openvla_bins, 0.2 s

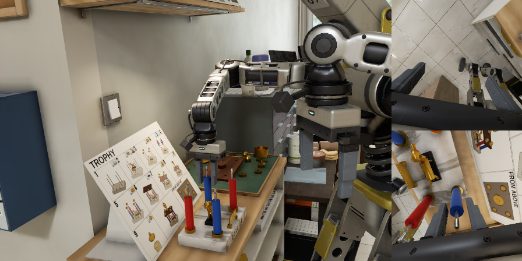R 35 148 1064, 6 97 25, -89 -6 45, 34. L 210 73 579, 6 97 25, -18 -24 96, 110. Base. Camera 535, -6 -97 -25

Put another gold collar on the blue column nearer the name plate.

127 107 123 128 128 128 79 128 128 128 128 128 128 255 128 128 128
